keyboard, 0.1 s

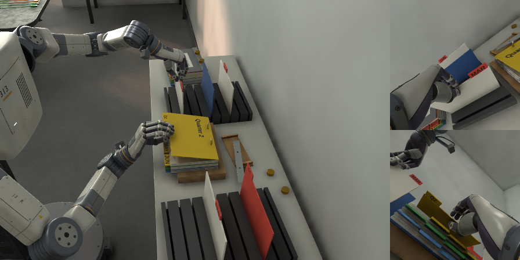R -77 705 806, 99 2 16, -1 -98 17, 12, tips 16 33 124, 21 61 126, 5 59 125, -13 60 121, -28 61 109. L -57 669 1069, 17 98 3, -97 17 -15, 0, tips 14 -40 125, 20 -52 126, 4 -53 125, -13 -53 123, -27 -50 110. Base. Camera 818, 0 65 76, 100 0 0

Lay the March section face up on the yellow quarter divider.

R> a10 f2 s1 z2 L> r12 s1
